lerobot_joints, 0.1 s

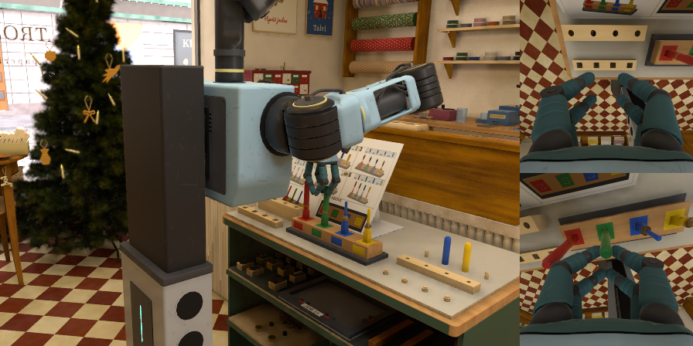R joints 105 9 -104 100 -77 76 6, 379 43 156, -1 0 -100, -16 -99 0, 10, tips 18 -13 130, 19 13 131, -19 6 128, -19 -7 128. L joints 117 77 -111 128 -82 90 -40, 371 282 195, 0 -1 -100, 0 -100 1, 30, tips 18 23 131, 19 -23 131, -19 -23 131, -19 23 131. Torso joints 690. Base. Camera -482 -801 481, 59 77 -23, 79 -61 1
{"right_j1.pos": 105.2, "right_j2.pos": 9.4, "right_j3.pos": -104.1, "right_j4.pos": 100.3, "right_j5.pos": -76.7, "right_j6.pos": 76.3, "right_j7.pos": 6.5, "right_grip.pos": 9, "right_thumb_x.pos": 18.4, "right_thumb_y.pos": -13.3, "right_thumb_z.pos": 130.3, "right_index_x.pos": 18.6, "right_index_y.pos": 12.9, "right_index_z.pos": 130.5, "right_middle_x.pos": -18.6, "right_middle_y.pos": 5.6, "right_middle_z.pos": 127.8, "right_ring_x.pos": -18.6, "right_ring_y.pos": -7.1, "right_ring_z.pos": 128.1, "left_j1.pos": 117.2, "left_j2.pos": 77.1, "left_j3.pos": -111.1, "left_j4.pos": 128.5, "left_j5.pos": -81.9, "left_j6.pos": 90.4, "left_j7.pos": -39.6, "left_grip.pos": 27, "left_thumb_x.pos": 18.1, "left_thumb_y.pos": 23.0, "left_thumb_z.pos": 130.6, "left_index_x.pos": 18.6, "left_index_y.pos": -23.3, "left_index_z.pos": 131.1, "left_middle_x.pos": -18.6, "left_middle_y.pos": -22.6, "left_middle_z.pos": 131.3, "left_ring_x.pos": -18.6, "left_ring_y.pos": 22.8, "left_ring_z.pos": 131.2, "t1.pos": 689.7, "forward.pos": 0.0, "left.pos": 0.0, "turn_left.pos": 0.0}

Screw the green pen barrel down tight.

{"right_j1.pos": 106.8, "right_j2.pos": 6.6, "right_j3.pos": -105.7, "right_j4.pos": 97.2, "right_j5.pos": -74.7, "right_j6.pos": 75.1, "right_j7.pos": 39.7, "right_grip.pos": 0, "right_thumb_x.pos": 18.5, "right_thumb_y.pos": -5.7, "right_thumb_z.pos": 127.5, "right_index_x.pos": 18.6, "right_index_y.pos": 1.5, "right_index_z.pos": 126.2, "right_middle_x.pos": -18.6, "right_middle_y.pos": 1.4, "right_middle_z.pos": 126.0, "right_ring_x.pos": -18.6, "right_ring_y.pos": -3.3, "right_ring_z.pos": 126.6, "left_j1.pos": 117.2, "left_j2.pos": 77.2, "left_j3.pos": -111.1, "left_j4.pos": 128.5, "left_j5.pos": -81.9, "left_j6.pos": 90.3, "left_j7.pos": -39.6, "left_grip.pos": 27, "left_thumb_x.pos": 18.1, "left_thumb_y.pos": 23.8, "left_thumb_z.pos": 130.5, "left_index_x.pos": 18.6, "left_index_y.pos": -23.3, "left_index_z.pos": 131.2, "left_middle_x.pos": -18.6, "left_middle_y.pos": -22.4, "left_middle_z.pos": 131.2, "left_ring_x.pos": -18.6, "left_ring_y.pos": 23.1, "left_ring_z.pos": 131.2, "t1.pos": 689.7, "forward.pos": 0.0, "left.pos": 0.0, "turn_left.pos": 0.0}
